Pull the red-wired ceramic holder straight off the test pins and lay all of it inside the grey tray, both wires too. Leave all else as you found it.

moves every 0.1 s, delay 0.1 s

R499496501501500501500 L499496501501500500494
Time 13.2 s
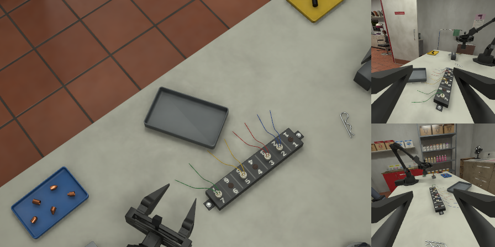C564 R595788422413509452452501588066 L487795353551508586586499449066

L505497504500501501500
L514498508497504501493
L528501515493506503500
L539504520489507504494
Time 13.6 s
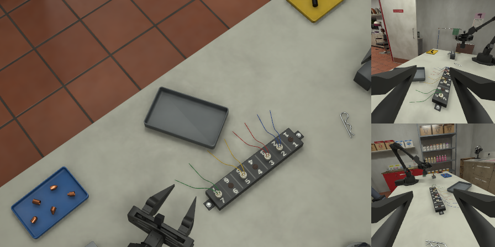C564 R595788422413509452452501588066 L490795354552510585585497448054

L548507525485505505500
L553509528483502506494
L554511529482498507500
L553512529482493508496
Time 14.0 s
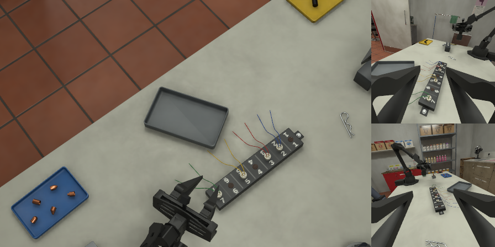C564 R595788422413509452452501588066 L505800361556528578582491444042

L549513528483489508500
L545513526484486507500
L536510523488486506500
L527506519493488505500
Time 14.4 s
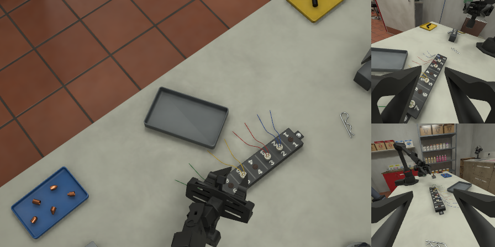C564 R595788422413509452452501588066 L520806369545549575589486456038

L518501516497490504500
L514500514498492503500
L514501511497492502500
L515502512498492502500
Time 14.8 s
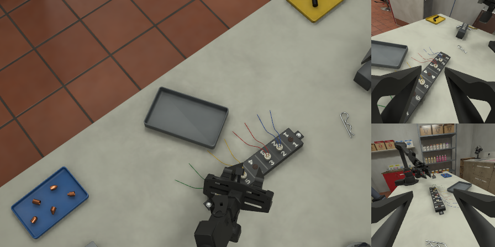C564 R595788422413509452452501588066 L526809373534556576594488467038

L520505515498488503500
L525508519499483504500
L529512522500480506500
L530515523502480508500
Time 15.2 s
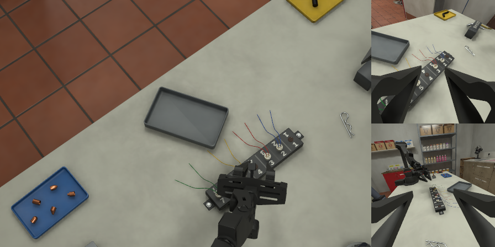C564 R595788422413509452452501588066 L532814377520561576598489483038

L525517524502481508500
L519518524502482507500
L513518523501486505500
L508517521500491503500
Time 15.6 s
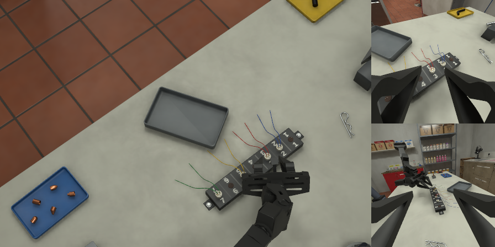C564 R595788422413509452452501588066 L539822383498562578600498503038

L504511516
hold
hold
hold
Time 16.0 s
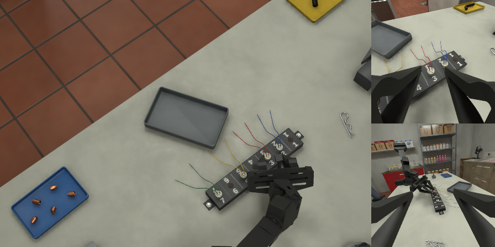C564 R595788422413509452452501588066 L540827387493563577600501509038

L500502509501500499496
L499512513499500498492
L498519516498500498500
L498519517498500497500
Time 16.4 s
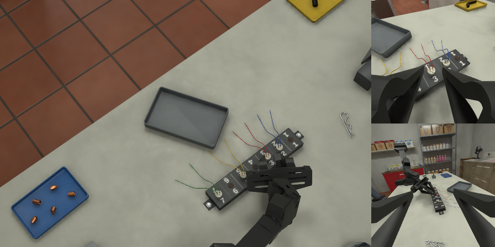C564 R595788422413509452452501588066 L540831388493565576600501509030

L499514516499500497500
L501508514499501497500
L502502511
hold
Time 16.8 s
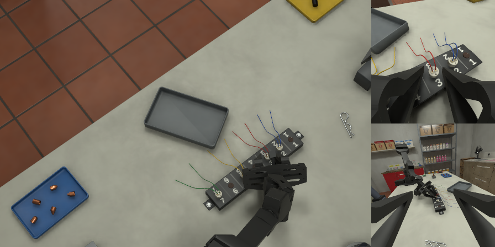C564 R595788422413509452452501588066 L538838392494568573600500509030

hold
L503493505502500499500
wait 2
L503492504502500499470
hold
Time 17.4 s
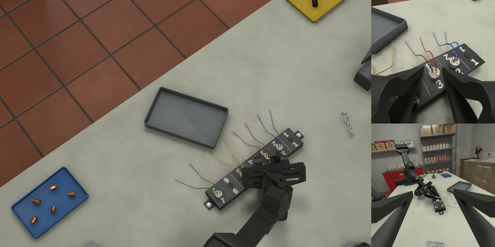C564 R595788422413509452452501588066 L538839392494568573600499509030

hold
hold
hold
hold
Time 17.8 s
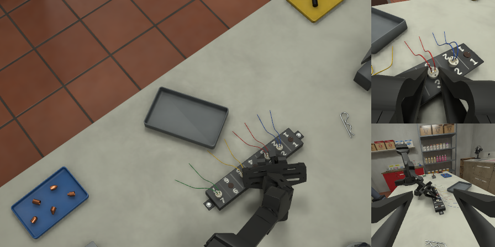C564 R595788422413509452452501588066 L539839392494568573600499508016

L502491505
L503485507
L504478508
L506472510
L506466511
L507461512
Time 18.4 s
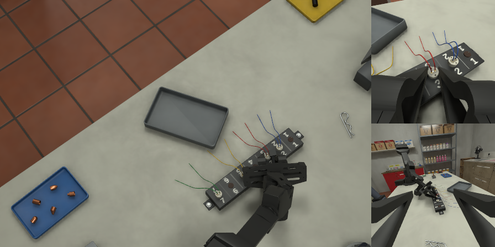C564 R595788422413509452452501588066 L539838392494569572600501508016

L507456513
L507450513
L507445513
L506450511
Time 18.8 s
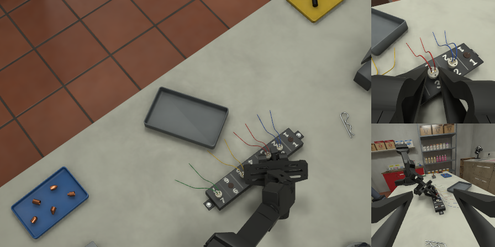C564 R595788422413509452452501588066 L539836393492571570600503508016

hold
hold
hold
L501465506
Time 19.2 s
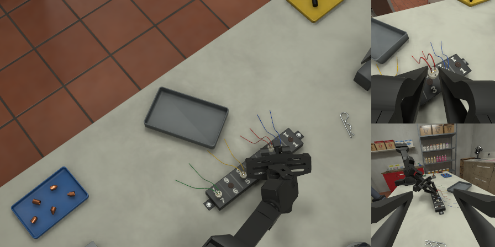C564 R595788422413509452452501588066 L540829394493569572600501508016

L500452507504499497500
L493438511504495497500
L485432515503490496500
L476436519502484495500
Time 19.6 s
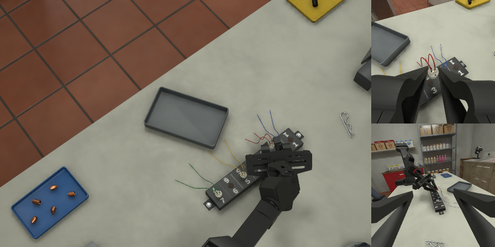C564 R595788422413509452452501588066 L540823395493570571600502508016

L469444523501480494500
L465453524500478494500
L462462525499477495500
L457475527498477496500
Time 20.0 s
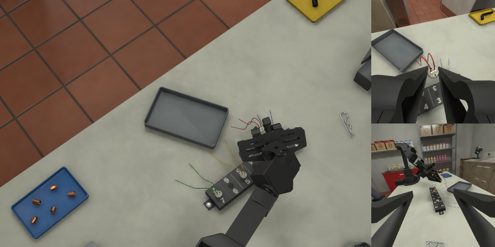C564 R595788422413509452452501588066 L531810400482571568596499527016

L453486529497477497500
L450492532497477497500
L448496534497477497500
L450502533497479497500
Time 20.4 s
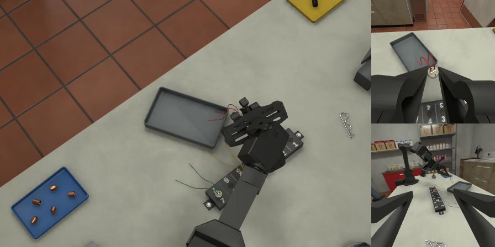C564 R595788422413509452452501588066 L517806408468574559586498550016

L454507530498481497500
L464510524499485498500
L474510517500489498500
L486505511
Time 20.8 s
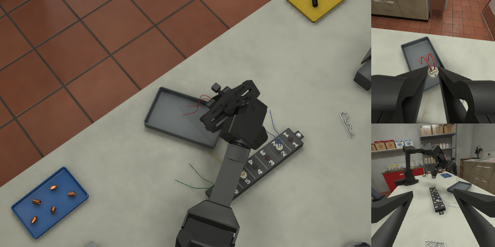C564 R595788422413509452452501588066 L501810417458578547573499568016

L494498506502497499500
hold
hold
L502502503
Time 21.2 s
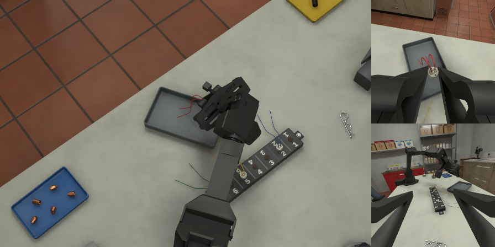C564 R595788422413509452452501588066 L498814419456579544570499572016

L504516502
L505533502
L507545501
L507547501
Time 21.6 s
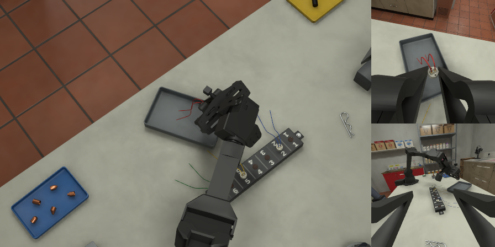C564 R595788422413509452452501588066 L498821419456578544569497573016

L507544502
L506536502
L505527501
L503518501
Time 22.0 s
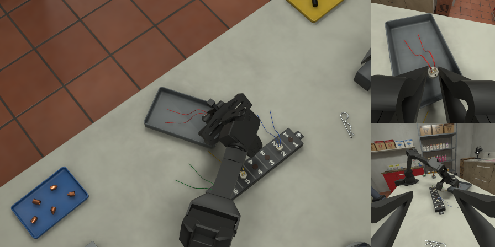C564 R595788422413509452452501588066 L500836419456578544569498573016

L503510501
L502504502
hold
hold
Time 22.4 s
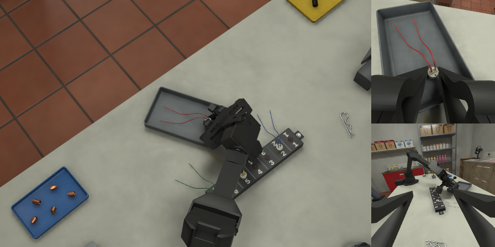C564 R595788422413509452452501588066 L500841419456578544569498572016

hold
L501491503501500500510
L502487504501500500512
L502486504
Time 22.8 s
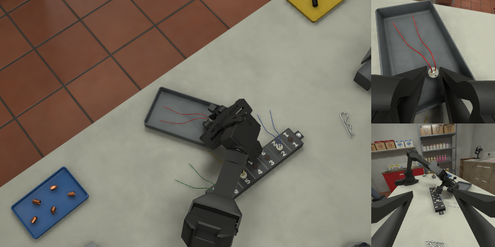C564 R595788422413509452452501588066 L500841419456578544569498572025

L502485505
L504479503
L507470501
L512456497
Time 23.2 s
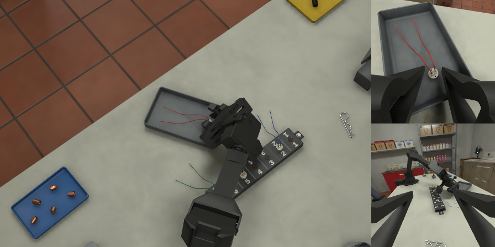C564 R595788422413509452452501588066 L500840419456579542569500573028

L518440493504501499510
L523423488
L525415485506501498515
L522422484
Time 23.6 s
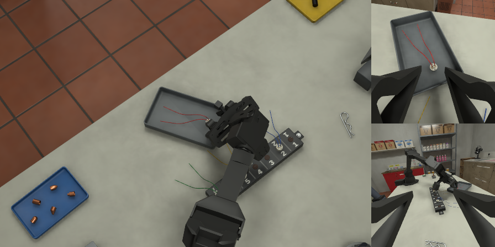C564 R595788422413509452452501588066 L505830415455579542569501572042

L517435486
L510450492
L505462497
hold
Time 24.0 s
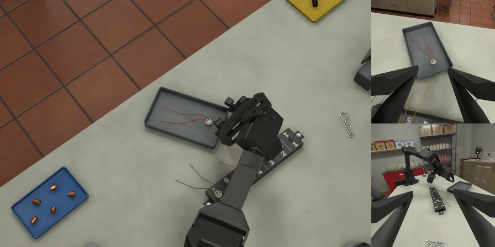C564 R595788422413509452452501588066 L510818410455579542570502572048

hold
hold
hold
hold
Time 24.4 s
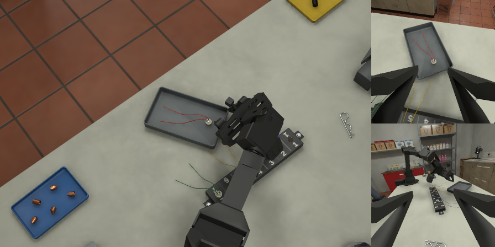C564 R595788422413509452452501588066 L510817410455579541569502572048

hold
hold
hold
hold
